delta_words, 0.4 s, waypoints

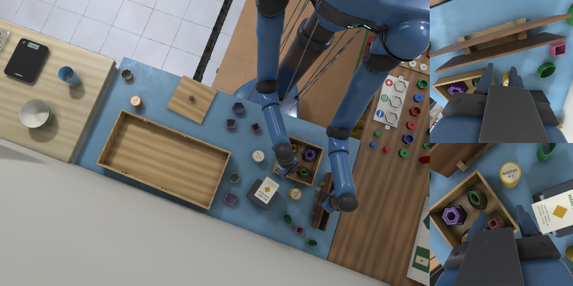R 368 1261 40, 34 86 -37, -73 0 -68, 63. L 518 1249 -89, 0 100 -3, -71 -3 -70, 35. Base. Camera 1371, 0 99 15, 100 0 0

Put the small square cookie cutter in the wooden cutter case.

R right 0 L right 0 B520559387
